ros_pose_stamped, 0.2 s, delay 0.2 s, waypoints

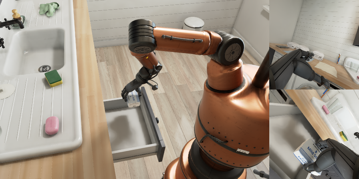R 151 -498 908, -5 2 -100, 72 -69 -5, 57, tips 12 6 104, 18 76 106, 3 76 105, -10 75 102. L 406 87 1128, 18 -95 -25, -95 -10 -29, 81, tips 13 10 103, 18 -89 104, 3 -89 105, -11 -90 102. Camera 822 -82 1769, -60 -36 -71, -54 84 2
right_pose: {position: {x: 0.1509, y: -0.4982, z: 0.9082}, orientation: {x: -0.919, y: -0.392, z: 0.018, w: 0.021}}
right_gripper: {position: 0.0568}
right_thumb: {thumb_x: 0.0123, thumb_y: 0.0063, thumb_z: 0.1043}
right_index: {index_x: 0.0177, index_y: 0.0758, index_z: 0.1056}
right_middle: {middle_x: 0.0031, middle_y: 0.0756, middle_z: 0.1051}
right_ring: {ring_x: -0.0103, ring_y: 0.0754, ring_z: 0.1020}
left_pose: {position: {x: 0.4057, y: 0.0871, z: 1.1282}, orientation: {x: 0.523, y: -0.592, z: 0.527, w: 0.314}}
left_gripper: {position: 0.0806}
left_thumb: {thumb_x: 0.0126, thumb_y: 0.0103, thumb_z: 0.1033}
left_index: {index_x: 0.0178, index_y: -0.0890, index_z: 0.1043}
left_middle: {middle_x: 0.0033, middle_y: -0.0895, middle_z: 0.1053}
left_ring: {ring_x: -0.0106, ring_y: -0.0901, ring_z: 0.1021}

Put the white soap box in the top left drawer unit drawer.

right_pose: {position: {x: 0.1440, y: -0.4911, z: 0.8652}, orientation: {x: -0.919, y: -0.393, z: 0.017, w: 0.022}}
right_gripper: {position: 0.0431}
right_thumb: {thumb_x: 0.0120, thumb_y: 0.0237, thumb_z: 0.1026}
right_index: {index_x: 0.0177, index_y: 0.0694, index_z: 0.1063}
right_middle: {middle_x: 0.0033, middle_y: 0.0685, middle_z: 0.1044}
right_ring: {ring_x: -0.0106, ring_y: 0.0720, ring_z: 0.1021}
left_pose: {position: {x: 0.4055, y: 0.0871, z: 1.1286}, orientation: {x: 0.523, y: -0.592, z: 0.527, w: 0.314}}
